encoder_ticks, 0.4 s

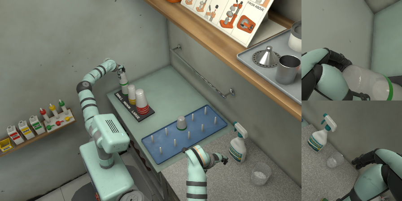R joints 111 95 -56 112 139 -116 85, 410 -297 440, 0 0 -100, 100 0 0, 81, tips 13 -10 103, 18 89 104, 3 90 105. L joints 89 106 -105 61 122 -50 26, 415 754 193, 0 0 -100, -75 -66 0, 47, tips 13 -9 105, 17 -69 105, 3 -68 105. Torso joints 254. Base. Camera 4 -737 1478, 26 64 -72, 87 -48 -12
3312,3132,1408,3322,3627,727,3012,81,13,-10,103,18,89,104,3,90,105,3056,3257,854,2737,3437,1482,2340,47,13,-9,105,17,-69,105,3,-68,105,254,0,0,2048

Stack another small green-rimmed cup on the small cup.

3312,3131,1408,3322,3627,727,3012,81,13,-10,103,18,89,104,3,90,105,3040,3252,848,2742,3437,1506,2337,33,13,-20,104,17,-62,105,4,-64,105,254,0,0,2048
